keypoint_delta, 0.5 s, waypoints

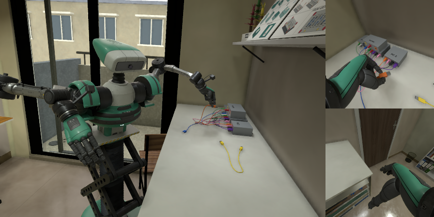R -198 353 649, 42 88 21, 44 1 -90, 96, tips 15 -12 123, 21 106 124, 4 106 125, -13 107 122, -28 104 102. L 348 368 1357, 31 92 -25, -62 0 -79, 4, tips 16 -33 125, 16 -59 126, 7 -44 67, -10 -41 60, -21 -40 54. Base. Camera 568, 2 29 96, 100 -5 0

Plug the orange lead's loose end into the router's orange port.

R500499500 L530497567530496521515496520t501495499i501505499m500500502r500500501l500501501 B500500500
